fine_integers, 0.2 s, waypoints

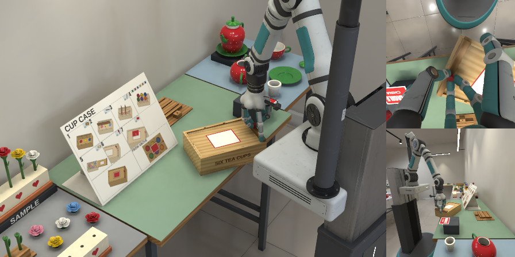R 448 -139 104, -2 -1 -100, 79 61 -2, 8, tips 0 -12 146, 90 -29 145, 7 9 146, -7 10 145, -89 -29 145. Base. Camera -714 1315 1435, 58 -57 -59, -70 -71 -1
44765,-13934,10367,-13875,-28031,253,776,0,-1212,14593,8961,-2897,14462,707,906,14559,-724,961,14509,-8872,-2900,14520,0,0,0

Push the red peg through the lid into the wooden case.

44631,-13874,9346,-13886,-28025,238,1057,0,1488,12599,8929,-2875,14478,-619,-1242,12791,554,-995,12864,-8934,-2942,14496,11,-18,1
